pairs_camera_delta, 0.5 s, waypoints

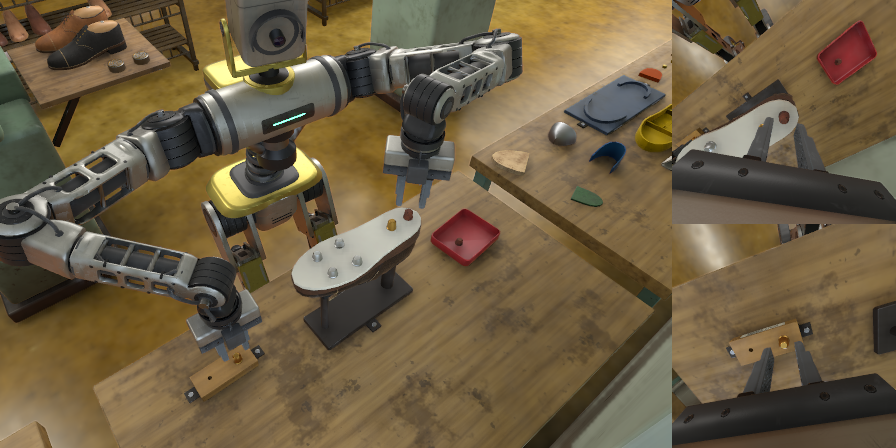R -186 226 865, 0 67 74, 84 -40 37, 30. L 136 -45 860, -1 67 74, 99 12 -10, 30. Base. Camera 862, 1 -67 -74

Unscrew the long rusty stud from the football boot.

R: position x=+0 y=+22 z=+24 | L: position x=+0 y=+23 z=+25 rotation rx=-0.1 ry=+11.6 rz=+12.2
